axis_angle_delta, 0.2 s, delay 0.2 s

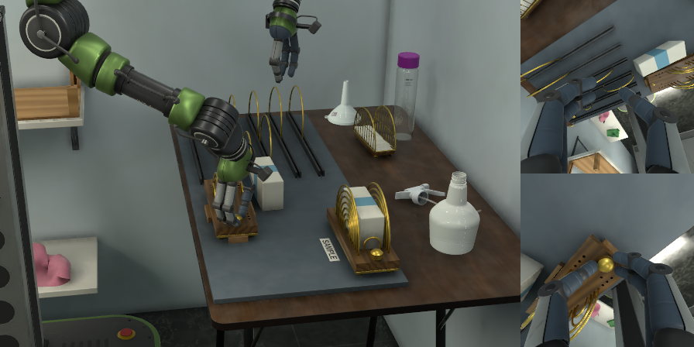R 393 -281 66, 0 -1 -100, -66 -76 1, 22, tips 0 -22 144, 12 16 145, -12 17 145. L 550 50 251, 0 0 -100, -53 -85 1, 31, tips 0 25 145, 12 -23 146, -12 -24 146. Base. Camera 180 -1815 888, 15 89 -43, 99 -17 1

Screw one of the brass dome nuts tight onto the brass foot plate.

right position: 0.2 0.0 0.1; rotation: 0.01 0.00 1.00 59.0; gripper: 2.0; thumb: 0.0 0.2 0.0; index: 0.0 0.0 0.0; middle: 0.0 0.0 0.0
left position: 0.0 0.0 0.0; gripper: 3.1; thumb: 0.0 0.0 0.0; index: 0.0 0.1 0.0; middle: 0.0 0.0 0.0
base: 0.0 0.0 0.0
